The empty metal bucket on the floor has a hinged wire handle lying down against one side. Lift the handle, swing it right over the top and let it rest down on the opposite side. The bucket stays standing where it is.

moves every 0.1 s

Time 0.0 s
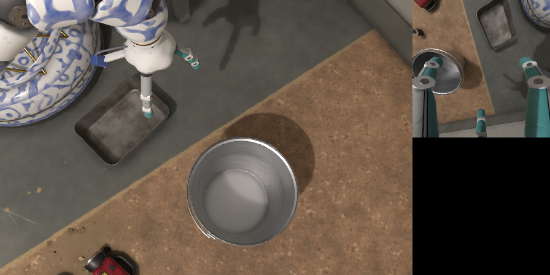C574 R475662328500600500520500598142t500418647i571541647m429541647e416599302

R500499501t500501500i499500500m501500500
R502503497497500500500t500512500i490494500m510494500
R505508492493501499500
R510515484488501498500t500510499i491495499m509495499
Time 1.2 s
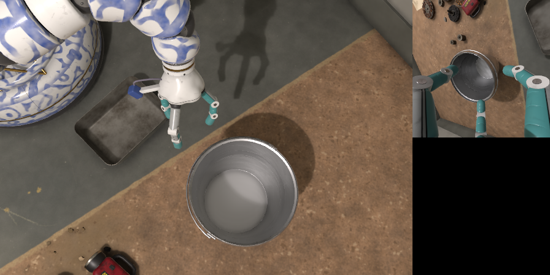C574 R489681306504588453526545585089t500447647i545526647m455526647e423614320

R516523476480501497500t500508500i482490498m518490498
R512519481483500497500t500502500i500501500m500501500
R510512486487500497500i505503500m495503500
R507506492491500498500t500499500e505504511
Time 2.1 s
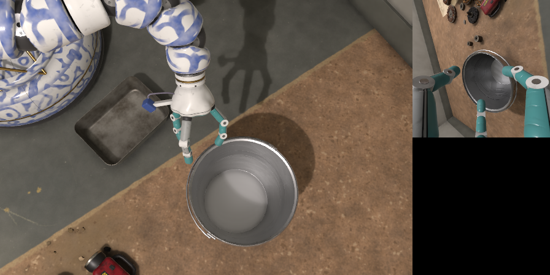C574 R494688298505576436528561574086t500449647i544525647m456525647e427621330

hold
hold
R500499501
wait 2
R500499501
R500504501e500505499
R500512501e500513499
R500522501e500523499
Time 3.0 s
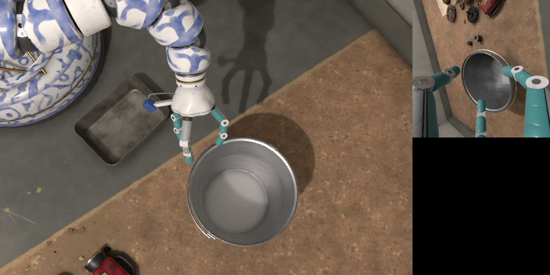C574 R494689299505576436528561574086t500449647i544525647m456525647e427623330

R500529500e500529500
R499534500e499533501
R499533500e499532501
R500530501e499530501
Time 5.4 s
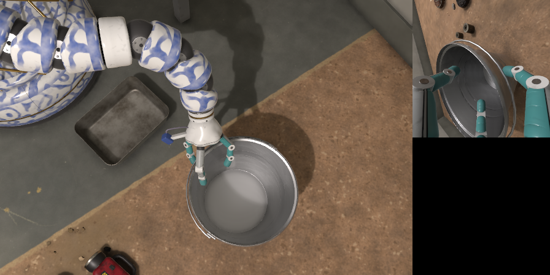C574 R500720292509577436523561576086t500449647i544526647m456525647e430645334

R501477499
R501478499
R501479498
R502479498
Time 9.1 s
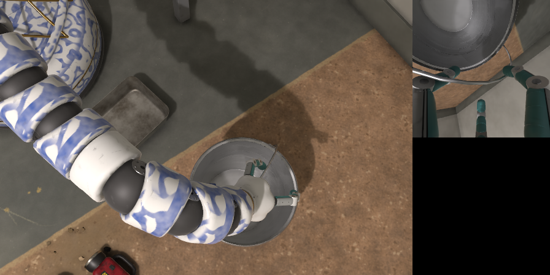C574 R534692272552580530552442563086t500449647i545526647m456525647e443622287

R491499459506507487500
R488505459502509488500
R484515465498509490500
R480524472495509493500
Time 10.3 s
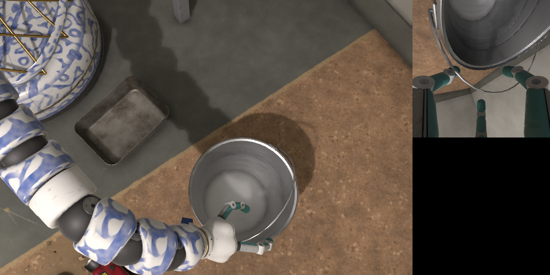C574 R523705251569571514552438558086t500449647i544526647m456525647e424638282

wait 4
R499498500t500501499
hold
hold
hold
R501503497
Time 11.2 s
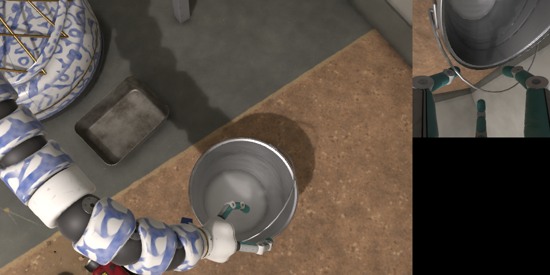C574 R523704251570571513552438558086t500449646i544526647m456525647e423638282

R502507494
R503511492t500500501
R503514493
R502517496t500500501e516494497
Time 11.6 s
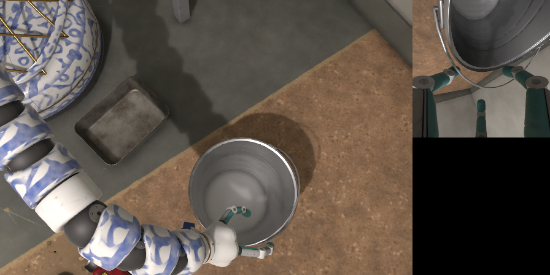C574 R524709248570570514552437558086t500449647i544526647m456525647e427637281

R500519497
R500518499
R499519500
R497518500
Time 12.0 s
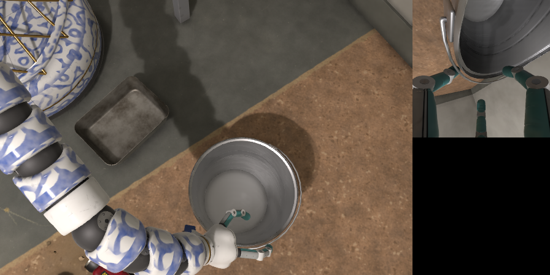C574 R524715247570570514552437558086t500449647i544526647m456525647e431636279

R495519502t500501499
R496514502
R498509501
R499504501
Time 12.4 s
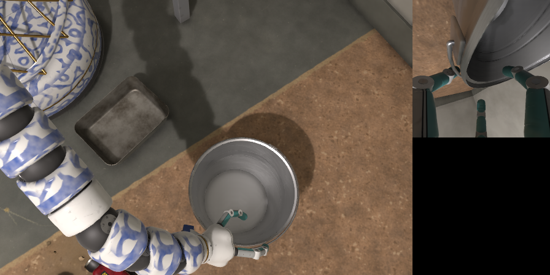C574 R523720248570570513552437558086t500449646i544526647m456525647e432637278

hold
hold
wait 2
R499500497
R499501494
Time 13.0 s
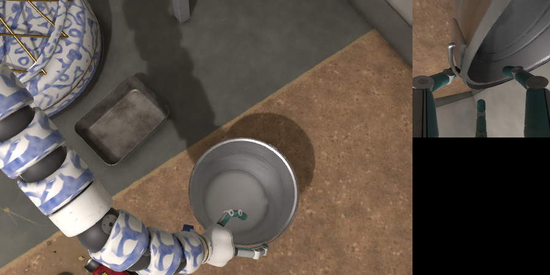C574 R523721248570571513552438558086t500449646i544526647m456525647e433636278

R498497490
R498491487
R497484488
R497476487e499489497
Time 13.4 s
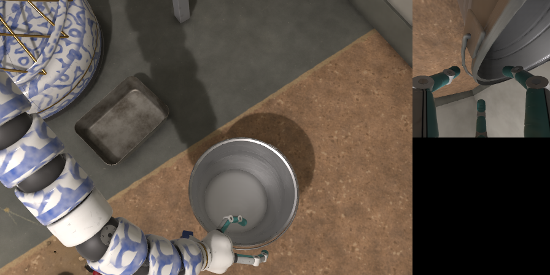C574 R523719243570570513552437558086t500449646i544526647m456525647e434633274

R498468489
R498462488
R496455487
R493450487
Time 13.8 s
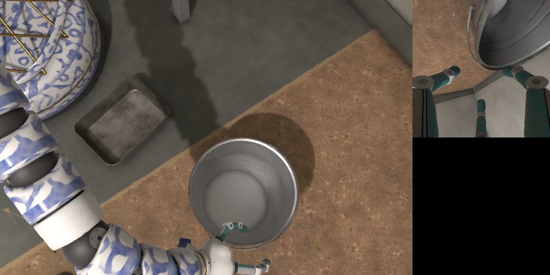C574 R522708239569571513553438558086t500449646i544526647m456525647e431630274

R492449488e486485495
R492454489e487485493
R494465493e489488495
R495475494
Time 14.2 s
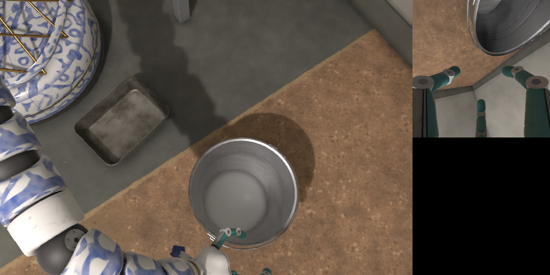C574 R519693236569571513553438558086t500449646i544526647m456525647e426626273

R497485498
hold
hold
hold
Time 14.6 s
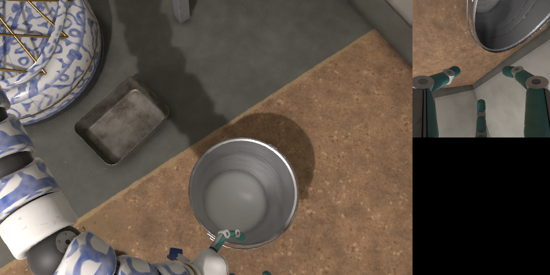C574 R519690235569571513552438558086t500449646i544526647m456525647e425625273

hold
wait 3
R499498499
hold
hold
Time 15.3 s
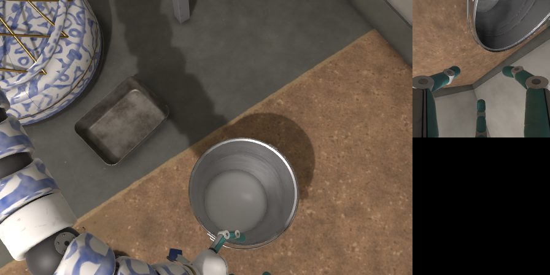C574 R519690235570571513552438558086t500449646i544526647m456525647e425625272

hold
hold
hold
hold
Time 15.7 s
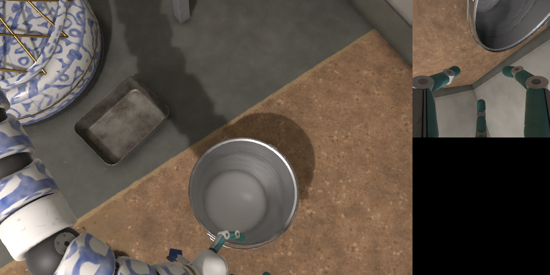C574 R518690235570571513552438558086t500449646i544526647m456525647e424625272

hold
hold
hold
hold
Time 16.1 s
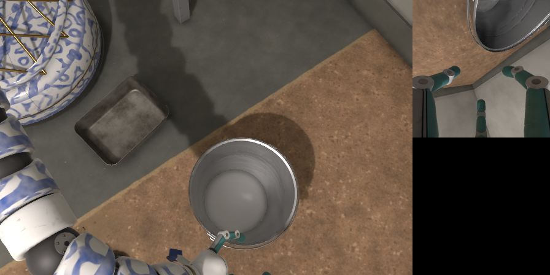C574 R518690235569571513552438558086t500449646i544526647m456525647e424625272

done
